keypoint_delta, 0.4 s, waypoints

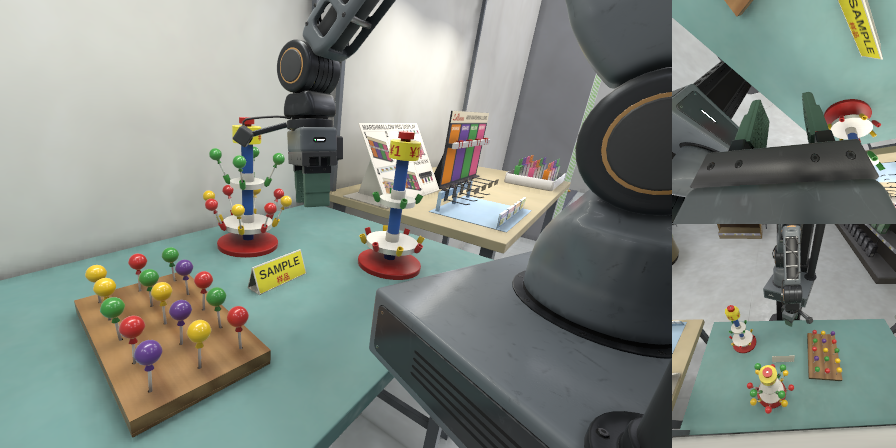R -27 148 536, 8 99 -13, -32 15 93, 44. Base. Camera 365, 2 34 94, 100 -7 0

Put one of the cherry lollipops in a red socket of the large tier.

R412587393523494498495502482 B500500500
